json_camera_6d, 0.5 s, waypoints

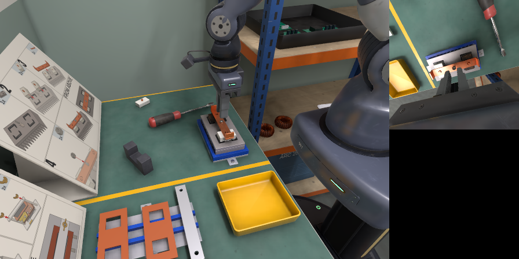R 72 -50 637, 3 77 63, -23 -61 76, 17. Base. Camera 471, -3 -77 -64
{"arm": {"position": [0.072, -0.050, 0.637], "rotation": [-0.973, 0.170, -0.154, -0.227, -0.612, 0.757], "gripper": 0.017}, "base": [0.000, 0.000, 0.000]}

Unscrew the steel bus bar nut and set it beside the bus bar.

{"arm": {"position": [0.073, -0.029, 0.655], "rotation": [-0.974, 0.168, -0.154, -0.225, -0.614, 0.757], "gripper": 0.017}, "base": [0.000, 0.000, 0.000]}
